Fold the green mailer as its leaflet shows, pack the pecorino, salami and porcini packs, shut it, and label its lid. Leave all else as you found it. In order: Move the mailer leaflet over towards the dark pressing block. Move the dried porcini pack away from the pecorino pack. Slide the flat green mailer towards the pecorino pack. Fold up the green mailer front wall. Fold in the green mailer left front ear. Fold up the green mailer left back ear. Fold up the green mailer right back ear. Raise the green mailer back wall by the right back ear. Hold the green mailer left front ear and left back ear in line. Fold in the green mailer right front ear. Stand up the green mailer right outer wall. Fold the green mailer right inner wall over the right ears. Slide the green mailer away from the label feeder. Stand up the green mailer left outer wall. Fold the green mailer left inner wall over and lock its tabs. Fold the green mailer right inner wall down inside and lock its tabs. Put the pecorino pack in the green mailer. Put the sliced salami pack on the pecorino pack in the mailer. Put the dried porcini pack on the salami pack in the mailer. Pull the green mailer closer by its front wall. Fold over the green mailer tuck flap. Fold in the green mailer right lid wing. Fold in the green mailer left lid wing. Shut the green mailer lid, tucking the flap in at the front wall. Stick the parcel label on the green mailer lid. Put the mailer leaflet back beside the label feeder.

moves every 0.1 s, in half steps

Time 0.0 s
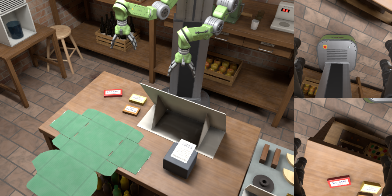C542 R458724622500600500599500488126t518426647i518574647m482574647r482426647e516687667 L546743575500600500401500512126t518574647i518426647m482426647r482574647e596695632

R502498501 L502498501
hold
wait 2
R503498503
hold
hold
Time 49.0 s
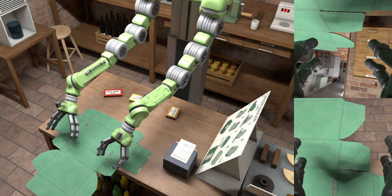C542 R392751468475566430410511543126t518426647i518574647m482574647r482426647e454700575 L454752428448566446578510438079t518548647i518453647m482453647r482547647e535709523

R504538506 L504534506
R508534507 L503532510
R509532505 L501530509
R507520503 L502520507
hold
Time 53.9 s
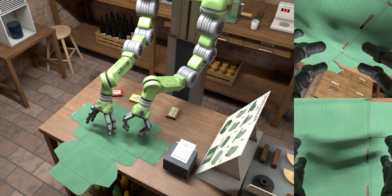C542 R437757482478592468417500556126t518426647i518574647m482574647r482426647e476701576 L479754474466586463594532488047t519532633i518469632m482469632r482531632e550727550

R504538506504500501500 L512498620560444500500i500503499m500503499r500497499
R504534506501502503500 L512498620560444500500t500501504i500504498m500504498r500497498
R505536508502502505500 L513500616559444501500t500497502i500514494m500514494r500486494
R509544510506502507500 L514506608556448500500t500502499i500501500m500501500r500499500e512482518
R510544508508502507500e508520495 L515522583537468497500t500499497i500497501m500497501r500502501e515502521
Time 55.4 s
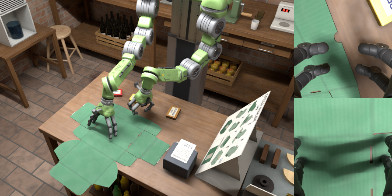C542 R438762483478592468418500558126t518426647i518574647m482576645r482424646e476704575 L485760513476597503582519554040t519528631i518472630m482472630r482528631e555724559

Rm500495502r500506503 L498534484
L496528488
Rm500494502r500507502 L495518490
Rm500494503 L495510490
L493504484
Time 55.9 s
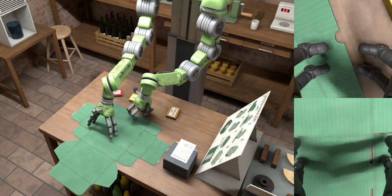C542 R438762483478592468418500558126t518426647i518574647m482576645r482425646e476704575 L483766510476597503582519554040t519528631i518472630m482472630r482528631e554726557

Rm500493503 L492502482497500501500
Rr500507503 L492500486488500508500
Rm500492503r500508503 L497498490479500515500
L500496494473502520500r500494500
Rm500492503r500509504 L501494496473502520500r500492499
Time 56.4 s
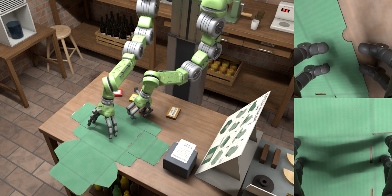C542 R438762483477592468419500558126t518426647i518574647m482576646r482424646e477704575 L482765509468594491579532552040t519528631i518472630m482472630r482535631e558729561

L501492496473502520500r500490499
Rm500491503r500510504 L500488494476502519500r500489498
L498486493476502519500r500487498
L497480492476502519500r500486497
Rr500511504 L495474492482502514500r500484496
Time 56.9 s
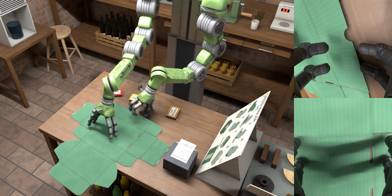C542 R438762483477592469419500559126t518426647i518574647m482575646r482424646e477704575 L482761508454584471573554542040t519528631i518472630m482472630r482536632e567736571

Rm500490504 L491468486490502509500r500482495
Rr500512504 L485464477505504508500r500481495
L479458471520508510500r500479494
L474456462534512513500r500479494
L472460457544512515500r500482495
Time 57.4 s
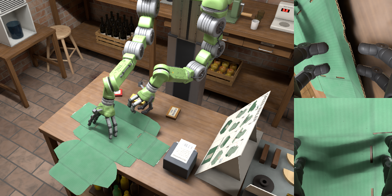C542 R438762483476592468420500559126t518426647i518574647m482575646r482425646e477704575 L480752504447583481570555546040t519528631i518472630m482472630r482526628e563732564

Rr500512505 L470466450548514514500r500488498
Rm500490503 L471472448548514514500r500493499
Rr500513505 L470480445550514515500r500496500
Rm500490503 L470488445546512514500r500498501
L477500448526508506500r500500501
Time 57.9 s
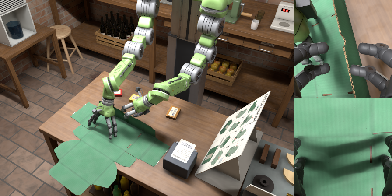C542 R438762483477592469420500559126t518426647i518574647m482574646r482424646e477704575 L472746493437574523570540559040t519528631i518472630m482472630r482519629e553718540

Rr500514505 L485514451504502500500r500502501
L490524453491500496500r500503500
L495530453487500495500r500504501
Rr500515505 L499532457487500495500r500504501
Rm500490504 L503532465491500496500r500505501
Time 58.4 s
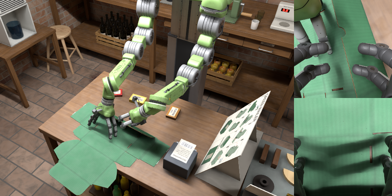C542 R438762483477592469419500559126t518426647i518574647m482574646r482424646e477704575 L470750482440576522572540557040t519528631i518472630m482472630r482523629e548714531

L505522476494498500500
Rr500516505 L517514485496498499500r500504502
Rm500490503 L549502495489498496500r500503503
L581492506479498492500r500504504
Rr500517504 L585492520478496490500
